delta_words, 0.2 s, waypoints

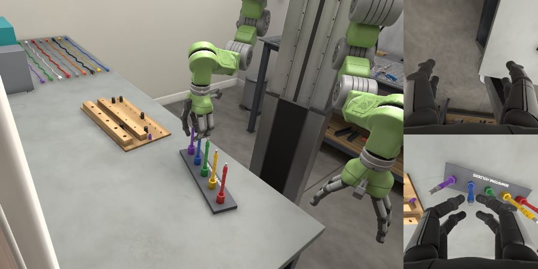R 23 521 812, 0 100 0, 64 1 -77, 19, tips 18 -18 147, 18 17 147, -18 18 146, -18 -17 146. L 379 492 469, 0 100 0, -76 0 65, 126, tips 18 74 147, 18 -74 147, -18 -74 147, -18 74 147. Base. Camera 670, 4 54 84, 100 -8 0

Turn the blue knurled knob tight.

R right 7 down 1 near 5 ccw 30t500500500i500500500m500500500r500500500 L right 0 tipaway 0 B500500500
